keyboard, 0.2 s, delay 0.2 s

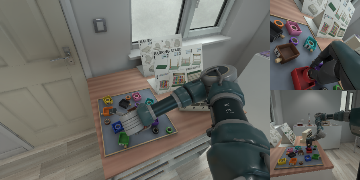R 38 538 378, 10 97 22, 42 -24 88, 0, tips 15 38 124, 17 53 126, 7 45 63, -10 42 56, -22 42 51. Base. Head -23 42. Camera 1430, 0 67 74, 100 0 0

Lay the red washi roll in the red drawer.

> f16 w1 thumb 0 -1 1 index 0 1 1
